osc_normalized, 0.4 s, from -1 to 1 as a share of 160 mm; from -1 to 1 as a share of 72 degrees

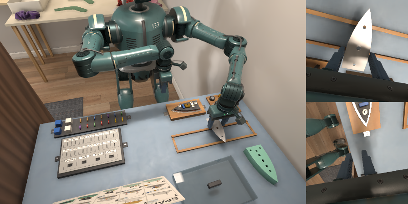R 361 39 152, -1 0 -100, 100 0 -1, 23. L 565 239 73, 0 -1 -100, 0 -100 1, 55. Base. Camera 952 -147 743, -65 15 -74, 23 97 0

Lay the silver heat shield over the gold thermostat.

[0.000, 0.000, 0.000, 0.000, 0.000, 0.000, 0.59, 0.000, 0.000, 0.000, 0.000, 0.000, 0.000, 0.12, 0.055, -0.113, 0.000]
